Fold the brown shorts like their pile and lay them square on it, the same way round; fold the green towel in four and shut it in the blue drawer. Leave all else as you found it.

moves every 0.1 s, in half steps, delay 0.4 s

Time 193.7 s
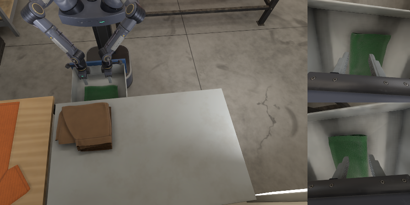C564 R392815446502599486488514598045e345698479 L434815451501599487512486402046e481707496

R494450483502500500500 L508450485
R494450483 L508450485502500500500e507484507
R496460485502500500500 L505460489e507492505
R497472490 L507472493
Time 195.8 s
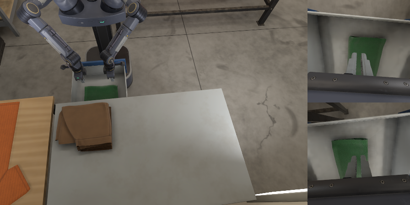C564 R388811443501600496488504599009e340700479 L438812448500600496512496401010e483708497

R499562506 L500562504
R499560506e508556501 L500560504
R500550504 L500548504e488546502
R500536504 L500536504
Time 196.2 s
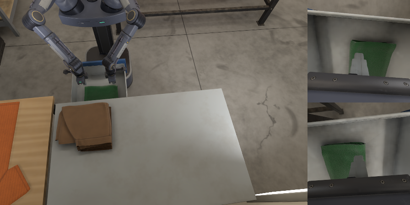C564 R387825445500600500488500599000e342711477 L439825449500600500512500401000e480719496

R500518502 L500518504
hold
R500498502
hold
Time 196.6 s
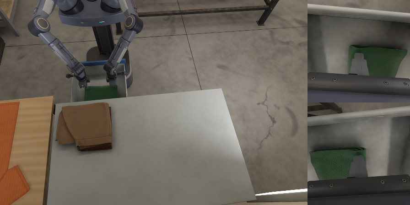C564 R387838446500600500488500599000e344721477 L439838449500600500512500401000e477728495

hold
R500498502 L500500504
R500498504 L499500508
R499498506 L499500512
